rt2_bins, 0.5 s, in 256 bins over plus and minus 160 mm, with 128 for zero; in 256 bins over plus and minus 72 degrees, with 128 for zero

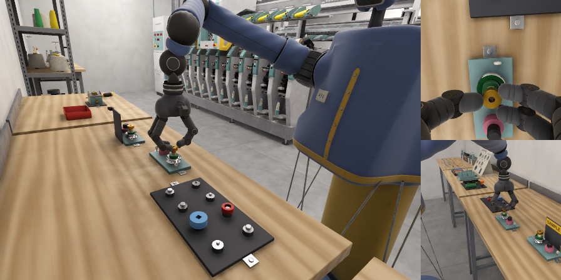R 695 -44 67, 0 -1 -100, 97 23 0, 17, tips 0 -21 158, 15 18 161, -15 18 160. Camera 770 657 365, -25 -90 -36, -97 25 5

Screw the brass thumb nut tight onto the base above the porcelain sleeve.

0 128 128 128 128 128 203 212 128 122 129 128 135 130 128 134 130
